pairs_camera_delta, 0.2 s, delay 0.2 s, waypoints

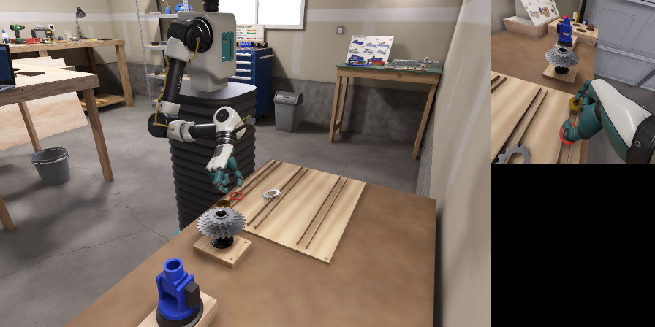R -38 78 865, 35 92 17, -58 36 -73, 30, tips 16 14 116, 16 76 108, 6 43 73, -10 40 65, -21 39 59. Base. Camera 1300, 0 -90 -44

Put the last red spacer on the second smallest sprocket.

position x=+4 y=+7 z=+44 rotation rx=+0.1 ry=-0.1 rz=-0.1 grip=+1 thumb thumb_x=-1 thumb_y=+0 thumb_z=-4 index index_x=+0 index_y=+0 index_z=-1 middle middle_x=+0 middle_y=+0 middle_z=-1 ring ring_x=+0 ring_y=+1 ring_z=+0 little little_x=+0 little_y=-1 little_z=+0 | base forward=+0 left=+0 turn_left=+0.0
